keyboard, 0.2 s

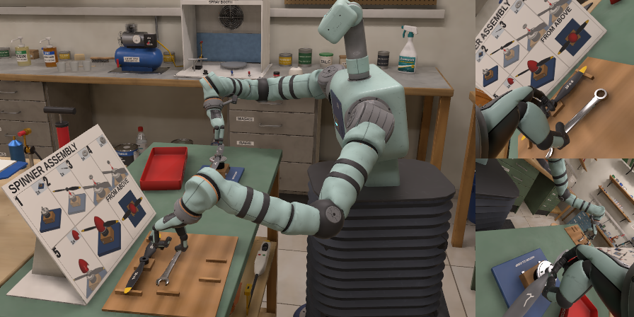R -68 574 1596, 0 100 0, 11 0 -99, 3, tips 15 27 90, 16 47 92, 6 38 53. L -167 636 1034, -1 100 0, 98 1 -19, 14, tips 14 -20 91, 14 -58 91, 5 -37 62. Base. Camera 683, 0 36 93, 100 1 0

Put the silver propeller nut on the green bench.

R> d2 r2 w10 e8 x3
